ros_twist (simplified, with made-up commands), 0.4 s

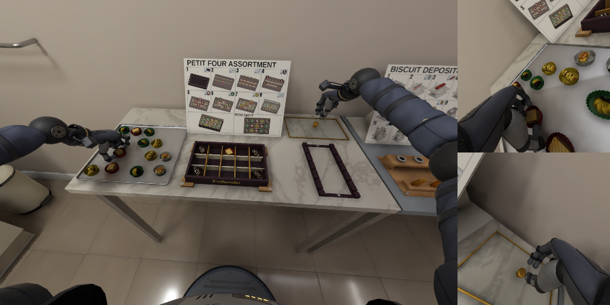R 741 -377 76, 1 0 -100, 100 -3 1, 14, tips 15 32 124, 24 62 125, 7 61 125, -10 40 66, -21 39 59. L 534 443 15, 0 0 -100, -95 33 0, 24, tips 17 -20 106, 17 -74 108, 6 -44 69, -10 -40 61, -21 -40 55. Base. Head 2 48. Camera 129 3 490, 67 3 -74, 4 -100 0

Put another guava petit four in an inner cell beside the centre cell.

right_twist: {linear: {x: 0.000, y: 0.000, z: 0.000}, angular: {x: 0.00, y: 0.00, z: 0.00}}
right_gripper: {position: 0.014}
right_thumb: {thumb_x: 0.000, thumb_y: 0.000, thumb_z: 0.000}
right_index: {index_x: 0.000, index_y: 0.000, index_z: 0.000}
right_middle: {middle_x: 0.000, middle_y: 0.000, middle_z: 0.000}
right_ring: {ring_x: 0.000, ring_y: 0.000, ring_z: 0.000}
right_little: {little_x: 0.000, little_y: 0.000, little_z: 0.000}
left_twist: {linear: {x: -0.012, y: -0.132, z: 0.098}, angular: {x: 0.00, y: 0.00, z: -0.13}}
left_gripper: {position: 0.009}
left_thumb: {thumb_x: 0.000, thumb_y: 0.000, thumb_z: 0.000}
left_index: {index_x: 0.000, index_y: 0.000, index_z: 0.000}
left_middle: {middle_x: 0.000, middle_y: -0.001, middle_z: -0.005}
left_ring: {ring_x: -0.001, ring_y: -0.001, ring_z: -0.007}
left_little: {little_x: -0.001, little_y: -0.001, little_z: -0.006}
cmd_vel: {linear: {x: 0.000, y: 0.000}, angular: {z: 0.000}}
head: {pan: 0.00, tilt: 0.00}
